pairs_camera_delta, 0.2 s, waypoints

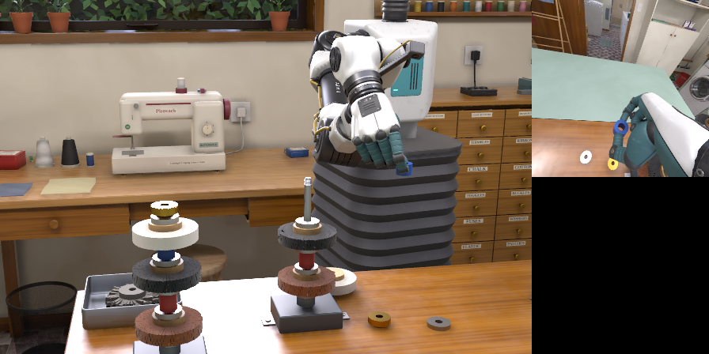R 224 -7 1117, 40 90 16, -17 25 -95, 11, tips 18 29 106, 18 65 108, 6 45 63, -10 42 56, -22 42 51. Base. Camera 551, 0 -97 -25

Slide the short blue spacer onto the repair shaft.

position x=-50 y=-16 z=+6 rotation rx=+0.1 ry=-0.1 rz=-0.1 grip=-11 thumb thumb_x=+1 thumb_y=+11 thumb_z=-6 index index_x=+2 index_y=-12 index_z=-6 middle middle_x=+0 middle_y=-1 middle_z=+0 ring ring_x=+0 ring_y=-1 ring_z=+1 little little_x=+0 little_y=+0 little_z=+0 | base forward=+0 left=+0 turn_left=+0.0
